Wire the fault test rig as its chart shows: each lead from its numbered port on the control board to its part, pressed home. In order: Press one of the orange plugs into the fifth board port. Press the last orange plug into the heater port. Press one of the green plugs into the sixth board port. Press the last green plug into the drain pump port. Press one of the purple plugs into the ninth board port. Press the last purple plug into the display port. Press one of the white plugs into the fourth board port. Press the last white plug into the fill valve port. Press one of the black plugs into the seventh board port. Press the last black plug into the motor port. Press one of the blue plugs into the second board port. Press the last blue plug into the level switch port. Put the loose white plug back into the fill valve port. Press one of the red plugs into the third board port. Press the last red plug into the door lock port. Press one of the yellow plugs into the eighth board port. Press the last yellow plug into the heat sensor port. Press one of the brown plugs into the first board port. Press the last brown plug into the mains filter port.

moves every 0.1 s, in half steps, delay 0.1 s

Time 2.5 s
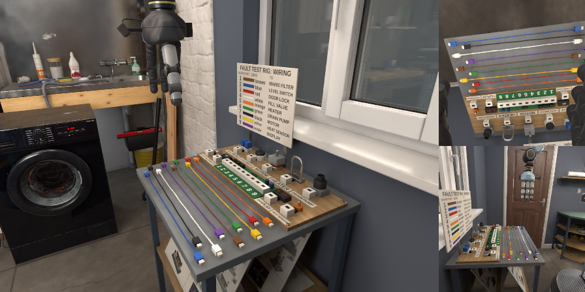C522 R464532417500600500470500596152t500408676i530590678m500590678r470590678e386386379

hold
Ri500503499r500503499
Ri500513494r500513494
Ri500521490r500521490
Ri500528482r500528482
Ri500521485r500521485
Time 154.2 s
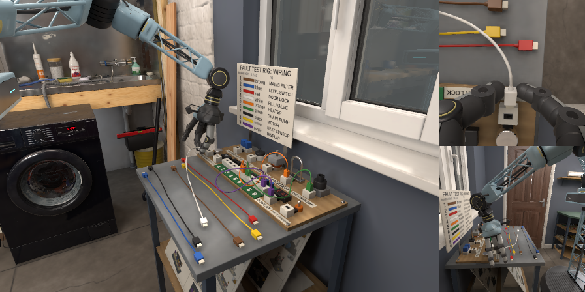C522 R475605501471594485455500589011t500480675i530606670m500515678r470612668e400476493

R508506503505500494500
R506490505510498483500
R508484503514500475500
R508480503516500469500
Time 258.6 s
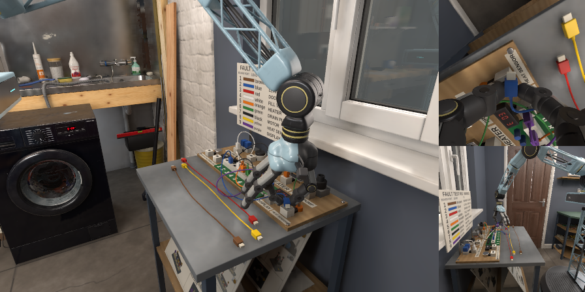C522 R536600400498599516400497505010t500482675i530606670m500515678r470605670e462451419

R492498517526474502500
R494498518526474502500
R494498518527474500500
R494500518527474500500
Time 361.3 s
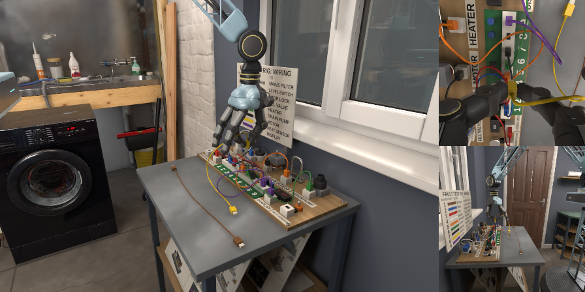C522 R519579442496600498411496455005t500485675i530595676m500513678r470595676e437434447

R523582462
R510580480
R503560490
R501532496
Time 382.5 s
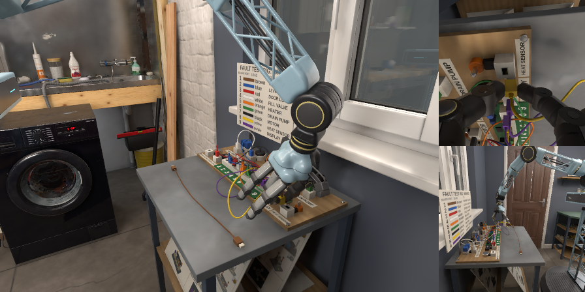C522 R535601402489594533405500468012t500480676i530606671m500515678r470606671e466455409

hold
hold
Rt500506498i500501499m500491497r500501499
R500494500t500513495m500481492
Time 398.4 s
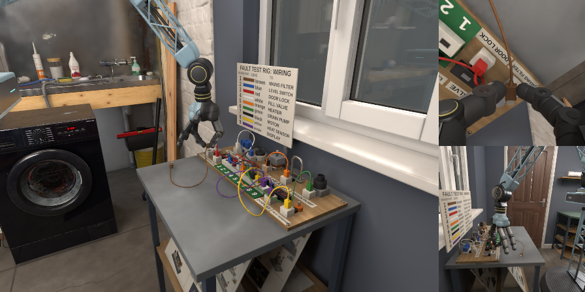C522 R482598499504599513405500532011t500481676i530606671m500515678r470606671e406441478

hold
R502500497
hold
hold
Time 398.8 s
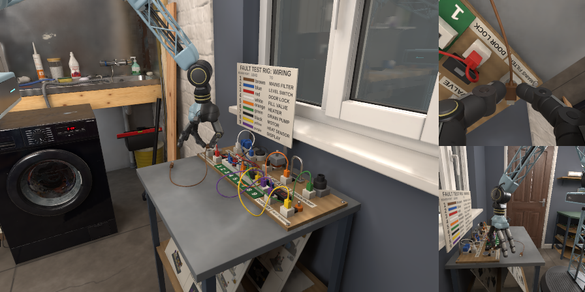C522 R482598500504599513405500532011t500481676i530606671m500515678r470606671e407441478

Rt500506498r500499500
hold
hold
hold
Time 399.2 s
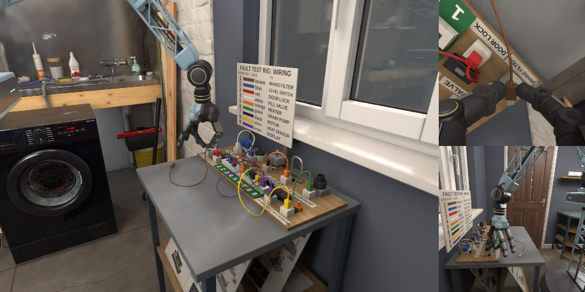C522 R482598500505599513405500532011t500481676i530606671m500516678r470605671e407441478

hold
R503512500
R503524500
R503528500
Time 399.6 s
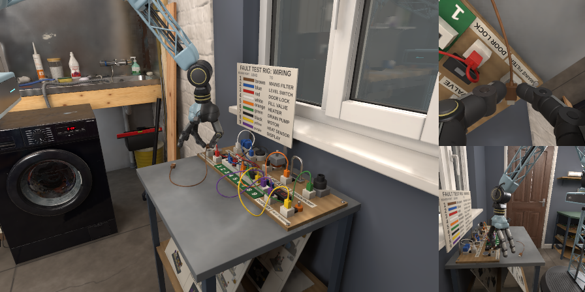C522 R483600500505599513405500532011t500481676i530606671m500516678r470605671e408443478

R500520500
R498516499
R498522499
R498520499
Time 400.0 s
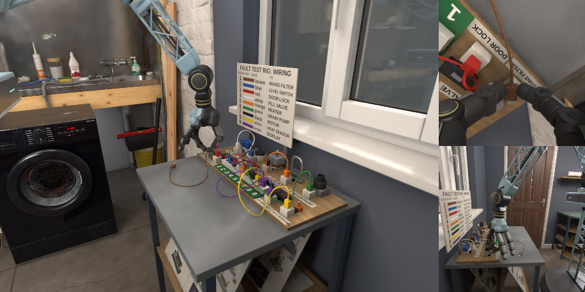C522 R483603500505599513405500532011t500482676i530606671m500516678r470605671e409445478

R500506500
R498486499500502500500
R498476499498506503500
R496474502494514505500
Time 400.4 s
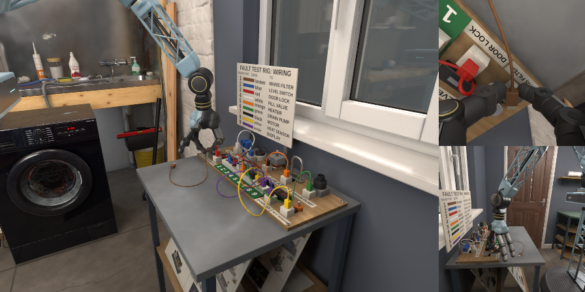C522 R483603500504599513405500533011t500482676i530606671m500516679r470605671e408445479

R492484501490522507500
R490492503487528510500
R492496501486530512500e475532526
R492498501486532512500
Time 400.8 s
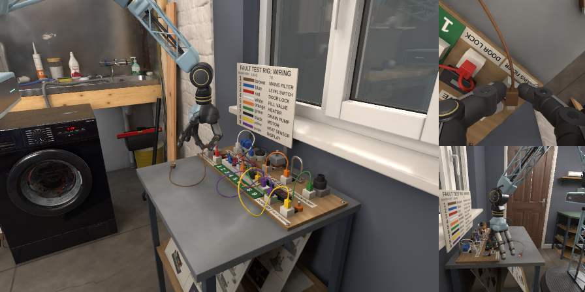C522 R481600500499600505412497548011t500482676i530606671m500516679r470605671e402449484

R492500501484532511500
R489498504486532512500
R489500502486532512500
R491500498486532512500
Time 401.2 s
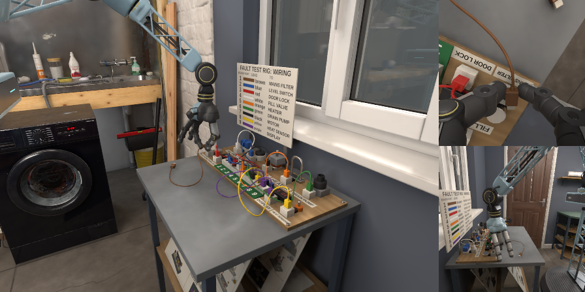C522 R479600501491600496426496568011t500482676i530606671m500516679r470605671e399456488

R490500500485530514500
R492502501485530514500
R492504501486530512500
R493508500489526512500
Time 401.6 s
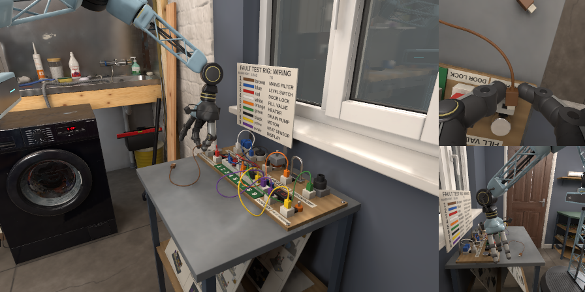C522 R477600501480597489444498583011t500482676i530606671m500516679r470605671e400464490

R494514501490520513500
R498526499492512511500
R503534500494506508500
R504524501499502502500
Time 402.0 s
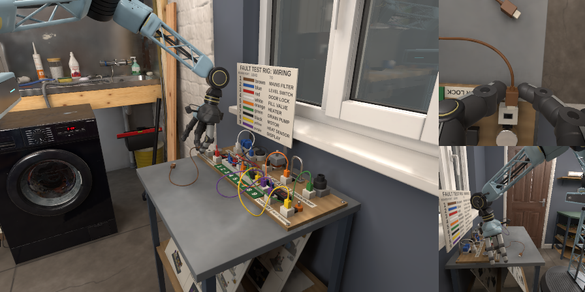C522 R476604501471595485455500589011t500482676i530606671m500516679r470605671e404472490

R505506504505500494500
R506490505510498483500
R506482505514500475500
R506480505515500469500t500503499m500492497e453432503
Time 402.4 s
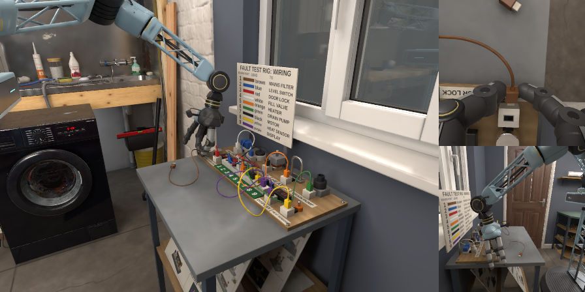C522 R477605502478597489455500589011t500482676i530606671m500517679r470605671e400468491

R508482503518500466500e454434501
R510484503518500466500e456442499
R512488504515500466500e462450497
R511492506512498474500e476462495
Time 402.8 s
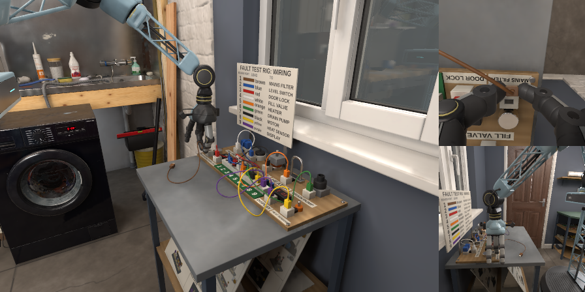C522 R479602503501600501456499590011t500481676i530606671m500516678r470605671e392455491

R508494503509498482500e482474497
R503498500504500488500e491486498
hold
hold
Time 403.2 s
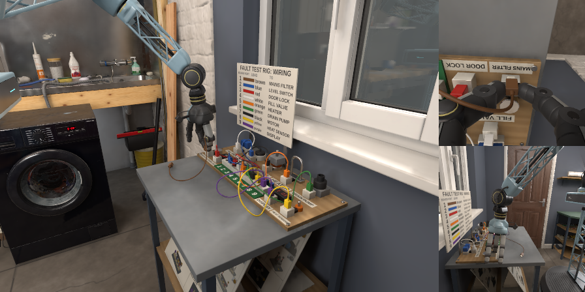C522 R481601503513599506455500589011t500481676i530606671m500516678r470605671e390452490

hold
hold
hold
R502498501t500509496i500501499m500484494r500502499
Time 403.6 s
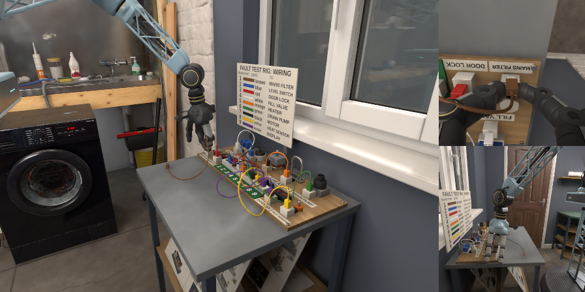C522 R481601503513599506455500589011t500481676i530606671m500516678r470605671e390452490

R503486500t500516493i500500499m500474488r500501500
R506474502502500501500t500522490i500496502m500466482r500497502
R514474505506500502500i500494504r500493504
R522486507508500503500r500492504
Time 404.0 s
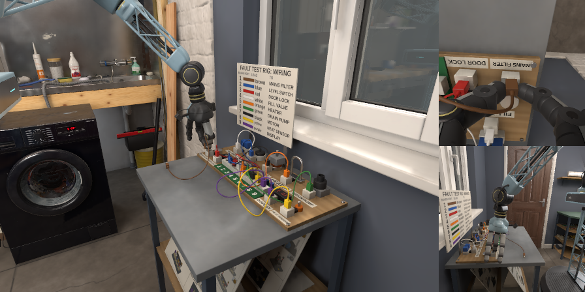C522 R481598504513599507455500589009t500482675i530605670m500515678r470606671e390450490

R518494506505500504500i500493504r500493504
Rr500495502
hold
Ri500497501r500498501
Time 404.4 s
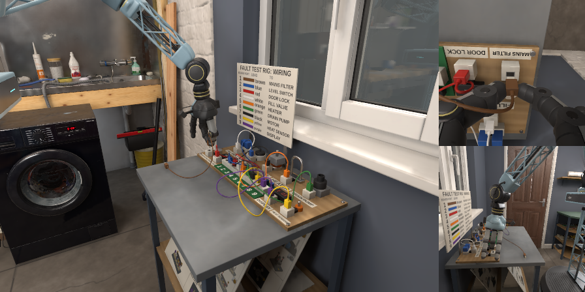C522 R484596505511599510455496589009t500482675i530597675m500515678r470596675e393449488

R501502498503500500500
R498504499505500494500
R495508496507500488500
R495512496506502489500
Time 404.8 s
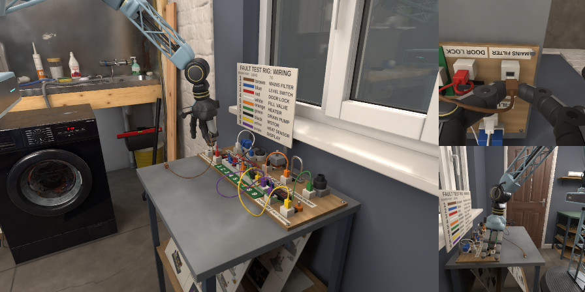C522 R484597505514598512455495589009t500482675i530595676m500515678r470595676e393447487

R498514496
R500516500
R500514500
hold
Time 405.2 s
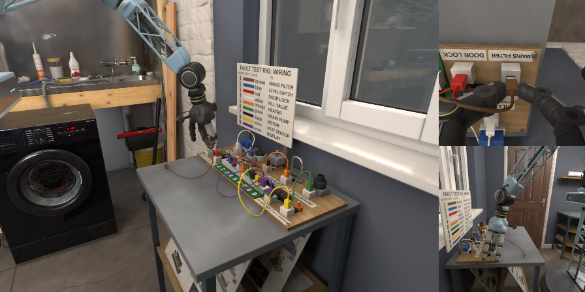C522 R484600505517598514456495589009t500482675i530595676m500515678r470595676e394447487

R498506499
hold
hold
R498510499
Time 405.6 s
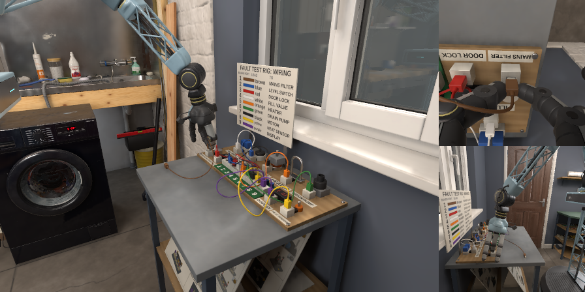C522 R484600505517597514456495589009t500482675i530595676m500515678r470595676e395447487

R498516499
R498520499
R500520500
R498520499
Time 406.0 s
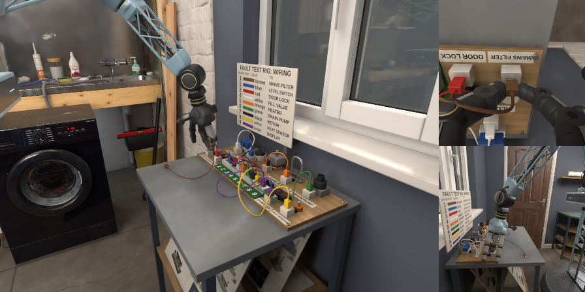C522 R484602504517597514456495590009t500483675i530595676m500515678r470595676e395449487

hold
hold
hold
R500504500
R500500500t500520491m500468483
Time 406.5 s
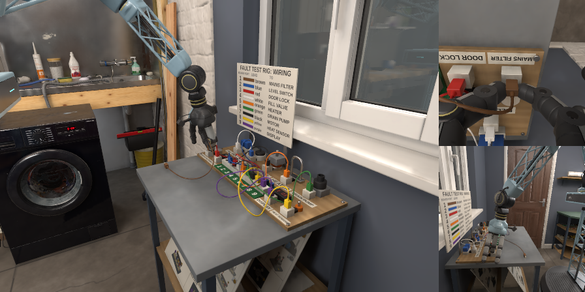C522 R484602504517597514456495589009t500483675i530595676m500515678r470595676e396449487

R500500500t500514494i500508496m500476489r500507496
Rt500502498i500520489m500494496r500517491
Rt500493500i500521488m500507500r500522486
Rt500492500i500516490m500509500r500520487
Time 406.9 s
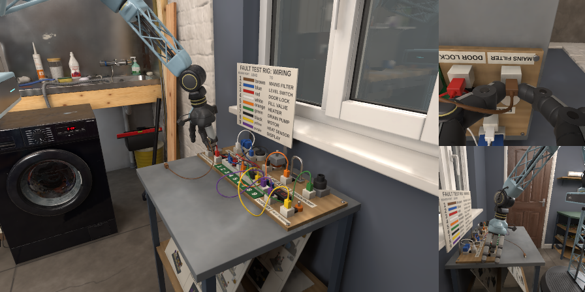C522 R484602505517598514456495589012t500480675i530610668m500516677r470609669e395449487

R501500498t500492501i500514489m500510501r500514489
Rt500495501m500506501r500509492
Rt500498500m500501500
R500500500499498502500m500499500r500505496
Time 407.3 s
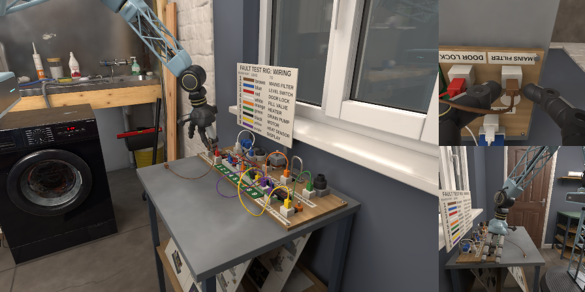C522 R484602504517598514456495589027t500474676i530623658m500525678r470620661e395449487

R500498503493498510500r500505496
R500496503487500518500
R502496501482500521500
R500498500480494523500e513542510
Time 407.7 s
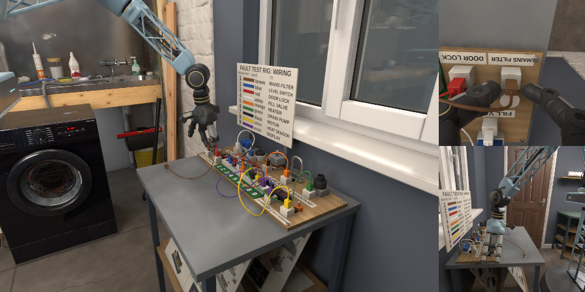C522 R484602505507600506455498589026t500474675i530624657m500524678r470624657e394455490

R501498498486462515500t500501500e529510492
R501500498494428505500
R501498498499410502500e532474477
R499500502500408500500
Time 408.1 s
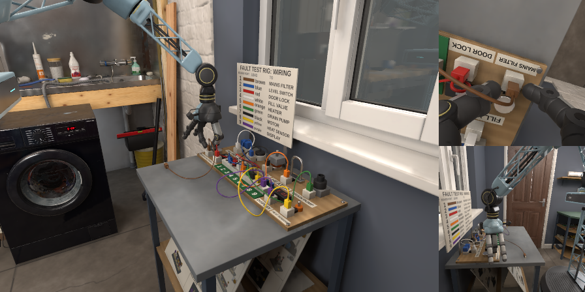C522 R484601504500600500421500562026t500474675i530624657m500524678r470625657e400454487

R502500501500406500500
R500500500500404500500
R500498500502404501500e535474469
R498500499502404501500
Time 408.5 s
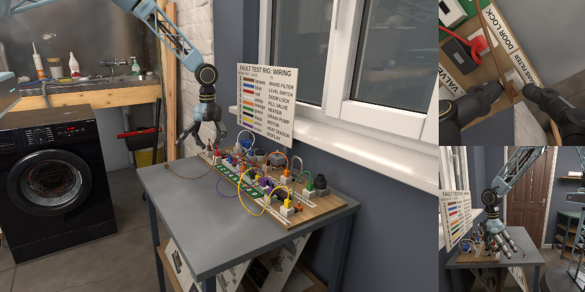C522 R484602504500600500400500496026t500475675i530624657m500524678r470625657e407449482

R501498498500412500500
R500500500500444500500e522488481
R499500502
R501500498500498500500
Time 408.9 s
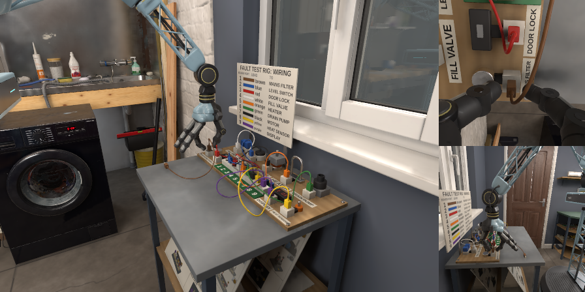C522 R484602504500600500411500455026t500475675i530624657m500524678r470625657e411446478

Rm500499500
Rt500504500m500495500
hold
Rm500495500
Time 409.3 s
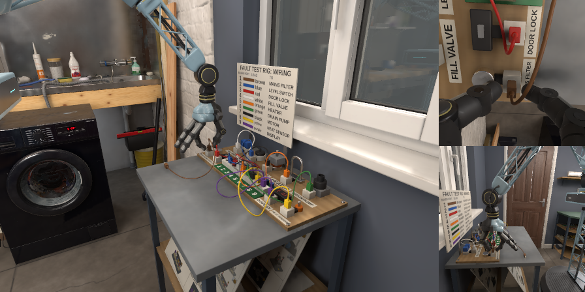C522 R484602504500600500411500455020t500477675i530624657m500520678r470625657e411447478

Rt500504500m500495500
Rt500504501m500495500
Rm500495500
Rt500504500m500495500
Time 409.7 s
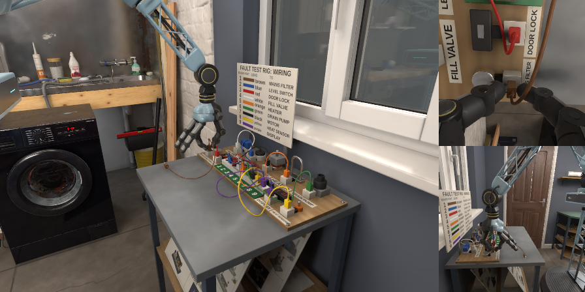C522 R484602504500600500411500455011t500481676i530624657m500515678r470625657e411447478

Rt500505500m500499500
Rt500501500m500499500
Rt500508497i500497502m500487495r500498501
Rt500515493i500493506m500475488r500495505
R500496500t500521490i500493506m500467482r500493506
R500478500i500492506r500492506
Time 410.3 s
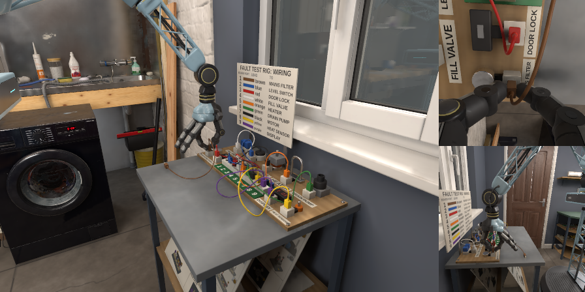C522 R484602504500600500411500455006t500483676i530620660m500513678r470622659e411447478

R500456500t500521490i500492506m500468482r500492506
R501430498500500500500i500492506r500492506
R503420492i500492505r500492505
R513416480499500502500i500492505r500492505e489444474
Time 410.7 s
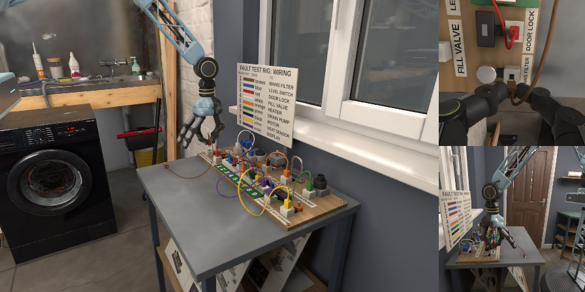C522 R484591504500600501411501455005t500484675i530611667m500513678r470613667e407438476

R521418466498500503500i500492505r500492505e499446467
R537440440i500492505r500492505
R551472421496500505500i500492504r500492505
R559504414498500506500
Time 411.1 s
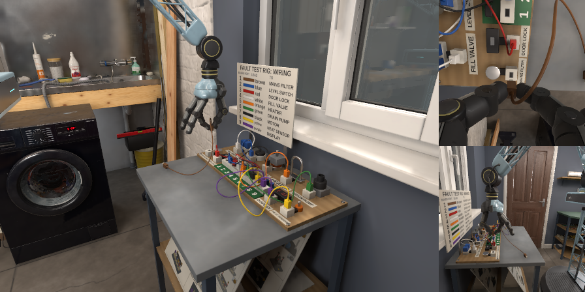C522 R490577495499600499411499455005t500484675i530602673m500513678r470603673e410430468

R557530420
R540562440498500503500i500496501
R523584465
R512582484
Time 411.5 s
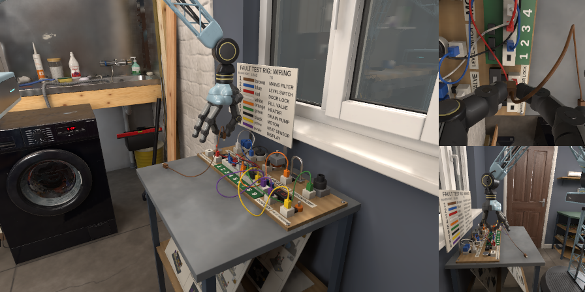C522 R500585480496600498411495455005t500484675i530596676m500513678r470598675e422438466

R506560489
R502530494e516516495
Re508500493
hold
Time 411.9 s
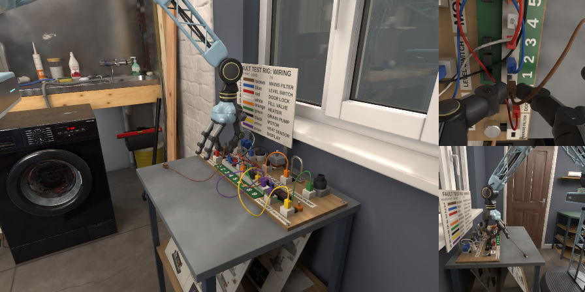C522 R501597478496600498411495455005t500484675i530594676m500513678r470598675e426443465

hold
hold
R500500500
R500502500502500501500
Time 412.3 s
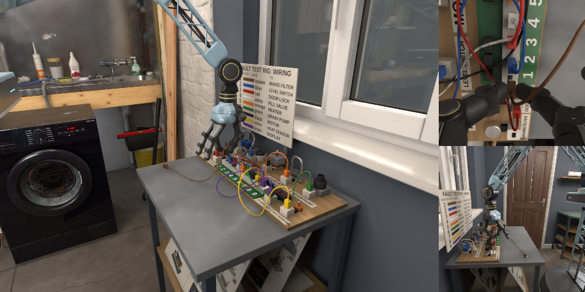C522 R501596478496600498411495455005t500484675i530594676m500513678r470598675e426443465

R500508500
R503514500503500500500
R503516500
R501518498
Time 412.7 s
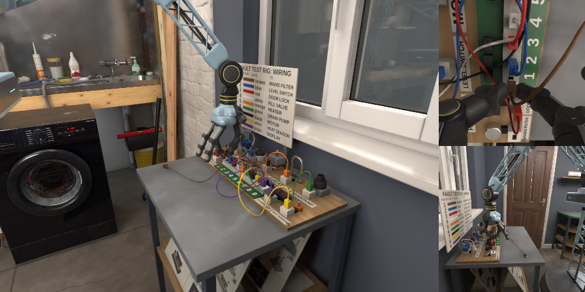C522 R501598479496600499411496455005t500484675i530594676m500513678r470598675e427444465

R498518499
R500520500
R500524500
R500526500
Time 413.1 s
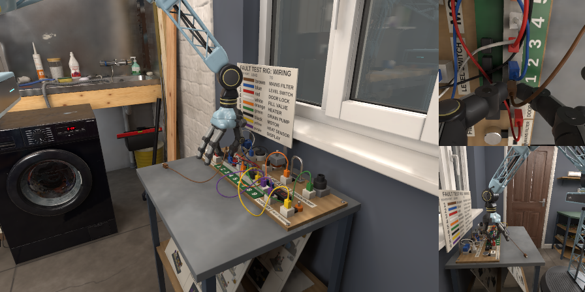C522 R501601478496600500411496455005t500485675i530594676m500513677r470598675e428447465

hold
hold
R500506500t500517493m500470486
R500498500t500511496m500480492
